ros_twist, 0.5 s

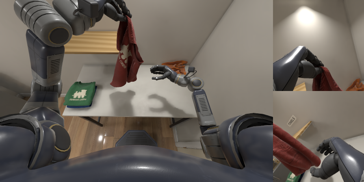R 474 -107 262, -5 98 -20, 100 5 0, 54, tips 15 13 124, 21 81 125, 4 82 125, -13 82 122, -28 84 110. L 491 29 546, 46 -61 -65, -73 16 -67, 0, tips 14 -41 125, 23 -51 126, 5 -51 126, -13 -47 121, -28 -49 109. Base. Head 0 60. Camera 100 -5 695, 50 0 -87, 0 -100 0

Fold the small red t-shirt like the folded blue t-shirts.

right_twist: {linear: {x: 0.000, y: 0.004, z: 0.001}, angular: {x: 0.00, y: 0.00, z: 0.00}}
right_gripper: {position: 0.054}
right_thumb: {thumb_x: 0.000, thumb_y: 0.000, thumb_z: 0.000}
right_index: {index_x: 0.000, index_y: 0.000, index_z: 0.000}
right_middle: {middle_x: 0.000, middle_y: 0.000, middle_z: 0.000}
right_ring: {ring_x: 0.000, ring_y: 0.000, ring_z: 0.000}
right_little: {little_x: 0.000, little_y: 0.000, little_z: 0.000}
left_twist: {linear: {x: 0.000, y: 0.005, z: 0.000}, angular: {x: 0.00, y: 0.00, z: 0.00}}
left_gripper: {position: 0.000}
left_thumb: {thumb_x: 0.000, thumb_y: 0.000, thumb_z: 0.000}
left_index: {index_x: 0.000, index_y: 0.000, index_z: 0.000}
left_middle: {middle_x: 0.000, middle_y: 0.000, middle_z: 0.000}
left_ring: {ring_x: 0.000, ring_y: 0.000, ring_z: 0.000}
left_little: {little_x: 0.000, little_y: 0.000, little_z: 0.000}
cmd_vel: {linear: {x: 0.000, y: 0.001}, angular: {z: 0.001}}
head: {pan: 0.00, tilt: 0.00}
